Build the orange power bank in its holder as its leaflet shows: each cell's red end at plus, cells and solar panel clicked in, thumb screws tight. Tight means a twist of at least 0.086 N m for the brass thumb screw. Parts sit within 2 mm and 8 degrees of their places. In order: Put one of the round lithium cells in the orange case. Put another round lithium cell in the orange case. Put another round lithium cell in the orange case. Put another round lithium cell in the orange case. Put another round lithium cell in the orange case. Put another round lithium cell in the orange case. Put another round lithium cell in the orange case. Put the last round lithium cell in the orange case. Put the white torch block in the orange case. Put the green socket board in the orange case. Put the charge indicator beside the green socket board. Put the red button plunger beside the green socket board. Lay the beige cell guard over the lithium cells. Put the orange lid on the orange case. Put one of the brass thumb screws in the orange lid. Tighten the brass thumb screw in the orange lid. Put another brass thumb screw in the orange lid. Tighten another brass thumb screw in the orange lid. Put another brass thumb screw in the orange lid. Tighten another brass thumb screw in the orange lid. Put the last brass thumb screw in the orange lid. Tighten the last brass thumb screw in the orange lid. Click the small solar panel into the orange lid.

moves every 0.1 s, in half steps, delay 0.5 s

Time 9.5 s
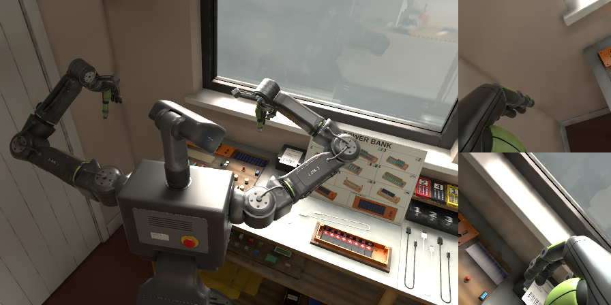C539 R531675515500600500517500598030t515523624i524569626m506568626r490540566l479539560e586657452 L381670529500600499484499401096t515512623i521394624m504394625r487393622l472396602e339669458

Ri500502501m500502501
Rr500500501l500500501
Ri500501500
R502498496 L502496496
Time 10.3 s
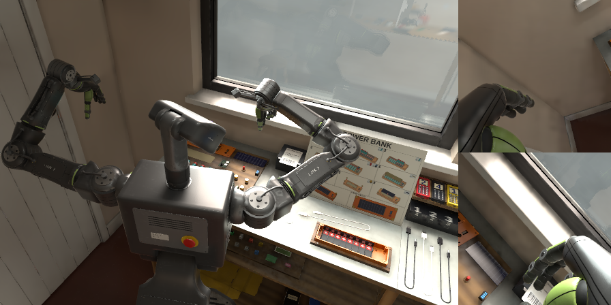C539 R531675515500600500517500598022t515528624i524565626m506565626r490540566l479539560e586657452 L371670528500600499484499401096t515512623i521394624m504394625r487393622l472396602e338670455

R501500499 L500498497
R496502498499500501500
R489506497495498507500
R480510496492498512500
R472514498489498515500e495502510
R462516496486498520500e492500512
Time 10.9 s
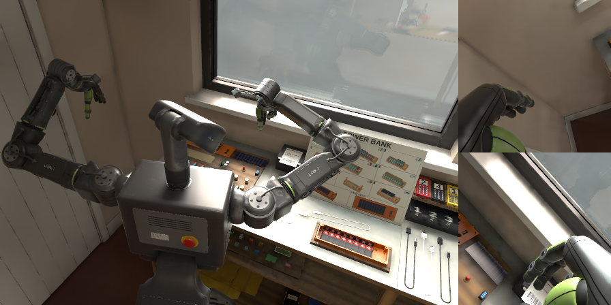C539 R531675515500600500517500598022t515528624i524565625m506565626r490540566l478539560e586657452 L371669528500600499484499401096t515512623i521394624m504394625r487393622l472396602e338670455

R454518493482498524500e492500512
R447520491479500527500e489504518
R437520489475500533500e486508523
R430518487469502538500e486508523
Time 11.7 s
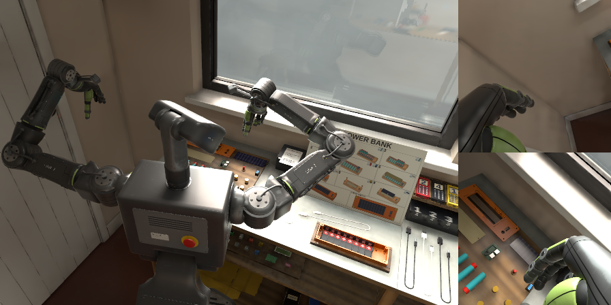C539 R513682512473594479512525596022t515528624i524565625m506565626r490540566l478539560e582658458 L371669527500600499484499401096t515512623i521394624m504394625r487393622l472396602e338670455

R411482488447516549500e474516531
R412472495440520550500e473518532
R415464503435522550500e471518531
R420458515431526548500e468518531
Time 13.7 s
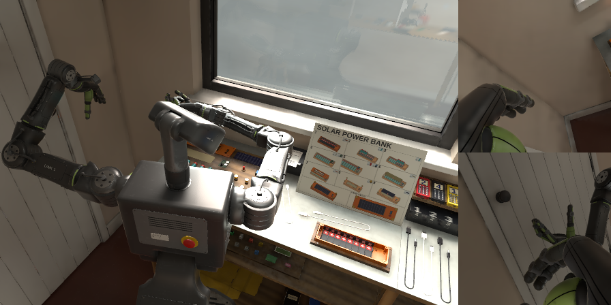C539 R441673562447463576416515448022t515528624i524565625m506565626r490540566l478539560e543680487 L371669528500600499484499401096t515512623i521394624m504394625r487393622l472396602e338669455

R500570497422526497500e467498505
R522550510423532501500e477492501
R529542506426532504500e480492502
R530532498430530506500e483492502
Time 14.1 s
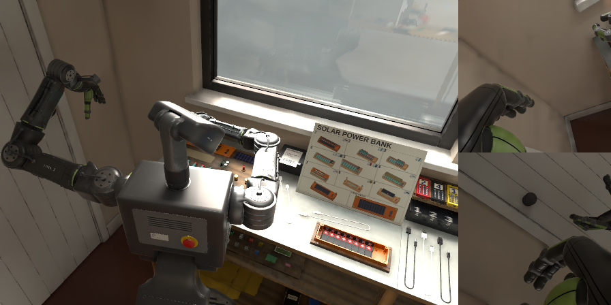C539 R429696564462515591408490463022t515528624i524565625m506565626r490540566l478539560e532684489 L371670527500600499484499401096t515512623i521394624m504394625r487393622l472396602e338669455

R525526486434526507500e486492502
R518520478439522506500
R514516474443520505500
R512508471451516506500
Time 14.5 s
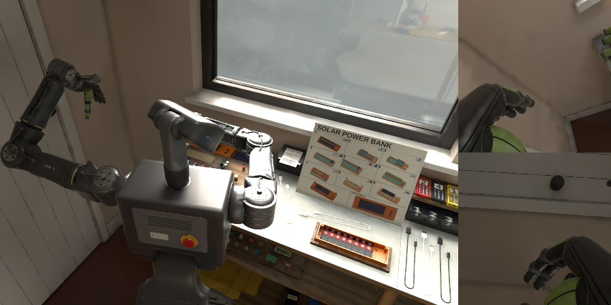C539 R432712565480564574403477494022t515528624i524565625m506565626r490540566l478539560e527683489 L371670528500600499484499401096t515512623i521394624m504394625r487393622l472396602e338669455

R509506471459514505500
R506502473464512502500
R504498475470508502500
R503496479476506503500
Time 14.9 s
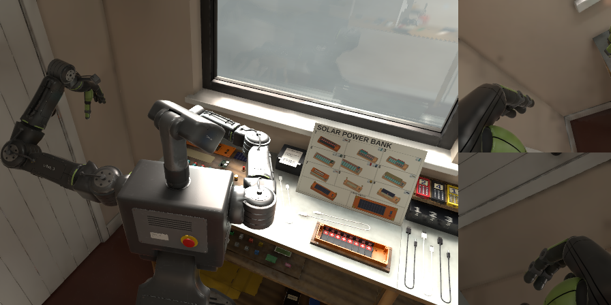C539 R437718559488591540405477523022t515528624i524565625m506565626r490540566l478539560e524681490 L371670527500600499484499401096t515512623i521394624m504394625r487393622l472396602e338669455

R502498485483504502500
R502498490490502501500
R503498495
hold
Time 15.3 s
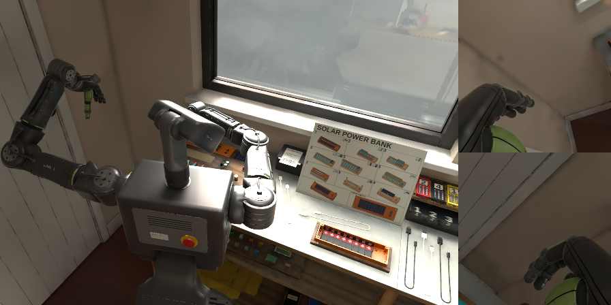C539 R438719553488598514409483537022t515528624i524565625m506565626r490540566l478539560e523681490 L371670528500600499484499401096t515512623i521394624m504394625r487393622l472396602e338669455

hold
R510516499501502499500
R518538503e507516499
R522560504501504499500e509528498
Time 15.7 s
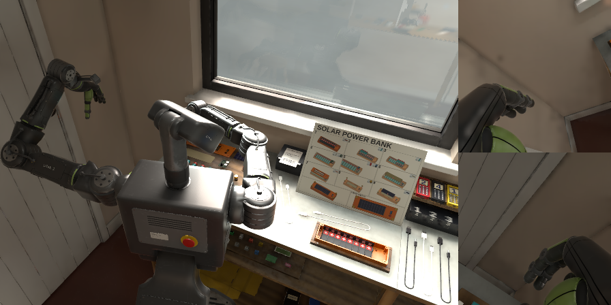C539 R438720550487599506410486540022t515528624i524565625m506565626r490540566l478539560e522681490 L371670528500600499484499401096t515512623i521394624m504394625r487393622l472396602e338669455

R521572505e506538495
R514564501e502534496
R507544499500502500500
R503522497
hold
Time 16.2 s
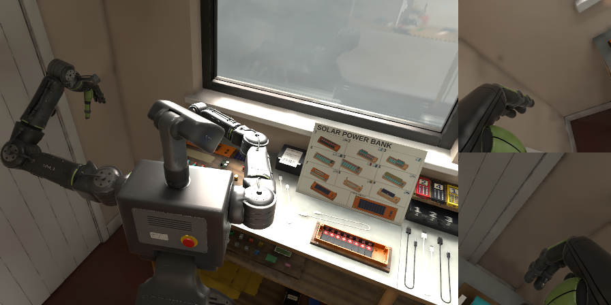C539 R440725551488599506410486541022t515528624i524565625m506565626r490540566l478539560e525684489 L371669527500600499484499401096t515512623i521394624m504394625r487393622l472396602e338669455

hold
hold
R489506491
R477516483
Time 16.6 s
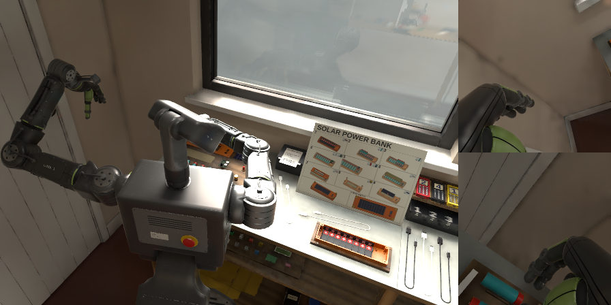C539 R443738552489599507411487543022t515528624i524565625m506565626r490540566l478539560e525690489 L371670528500600499484499401096t515512623i521394624m504394625r487393622l472396602e338669455

R476524482
R482526486
R492526491
R499522496
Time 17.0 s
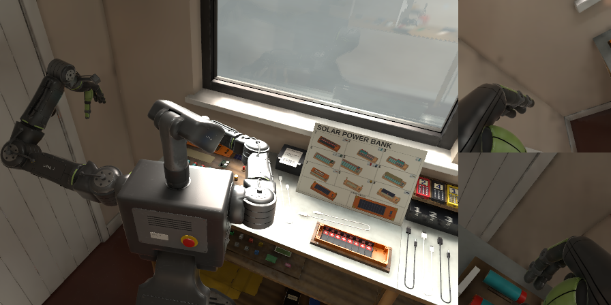C539 R442739551489599507411487543022t515528624i524565625m506565626r490540566l478539560e525690489 L371669528500600499484499401096t515512623i521394624m504394625r487393622l472396602e338669455

R500512497
hold
hold
hold
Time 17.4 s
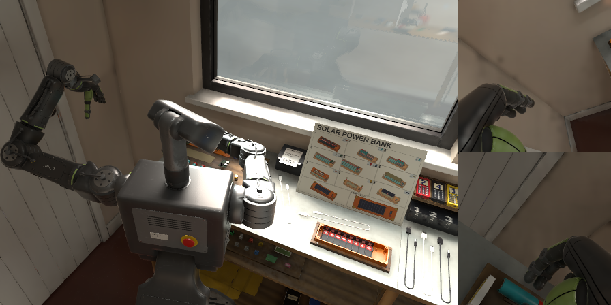C539 R438745549489599507411487543022t515528624i524565625m506565626r490540566l478539560e522694488 L371670527500600499484499401096t515512623i521394624m504394625r487393622l472396602e338669455

Rt500505500i500495500m500494500
hold
Rt500505500i500495500m500494500
Rt500499500i500495500m500499499
Rt500504499i500498500m500497499
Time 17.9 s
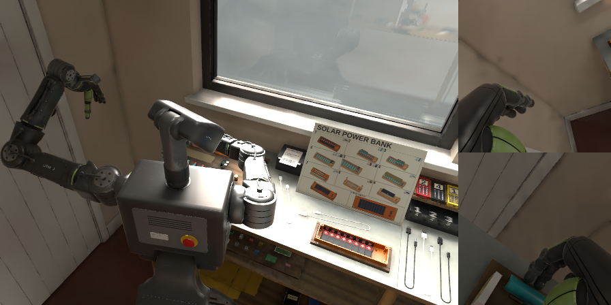C539 R437747549489599507411487543022t515528624i524565625m506565626r490540566l478539560e522695488 L371670528500600499484499401096t515512623i521394624m504394625r487393622l472396602e338669455

Rt501509497i499497498m500495497r500500498l501500498
Rt501515496i499495498m499493498r500500497
Ri499495498m499494497l501500497
Ri499494498r500500497
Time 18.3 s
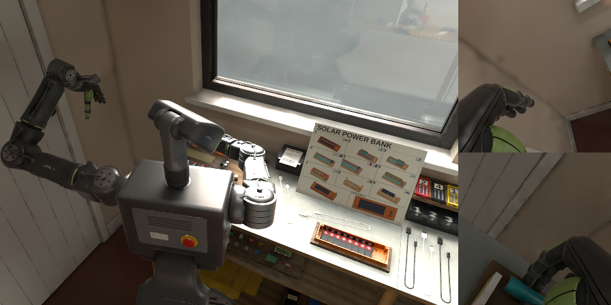C539 R437747549489599507411487543015t515531625i524561626m507561626r490540566l478539560e522695488 L371670527500600499484499401096t515512623i521394624m504394625r487393622l472396602e338669455

Rt501512496m500493497r500500497l501500497
Rr500500497
hold
Rr500500497l500500498
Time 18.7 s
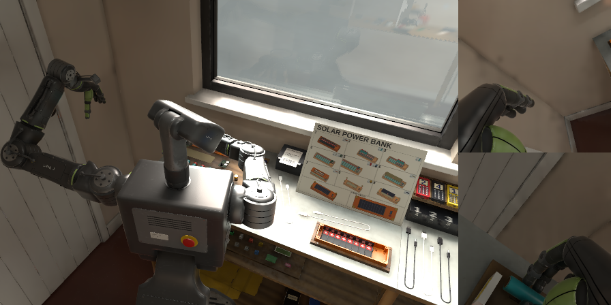C539 R437747549489599507411487543013t515533624i524561625m506560626r490540563l479539558e522695488 L371670528500600499484499401096t515512623i521394624m504394625r487393622l472396602e338669455

R503486497
R504468496
R516450488r499501498l500501498
R535440477e552464502
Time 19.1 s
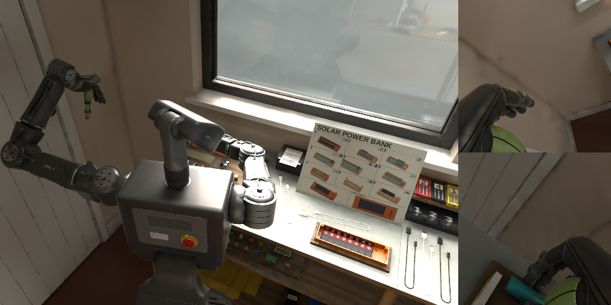C539 R437747549489599507411487543013t515532624i524560625m507560625r491540560l480539555e522695488 L371670528500600499484499401096t515512623i521394624m504394625r487393622l472396602e338669455

R562450458501500499500e585462494
R586474440
R602492428r500502499l500501499
R608498426500498500500
